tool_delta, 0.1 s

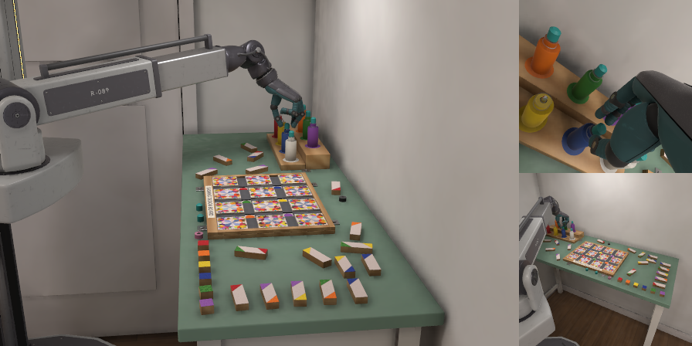R 83 450 1704, 0 100 0, 100 0 4, 22, tips 15 29 122, 24 66 123, 6 66 123, -8 31 78, -18 32 70. Base. Camera 557, 0 34 94, 100 0 0

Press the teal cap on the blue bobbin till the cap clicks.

R499497482500500500489t500506500i500493499m500494500r500500499l500500500 B500500500
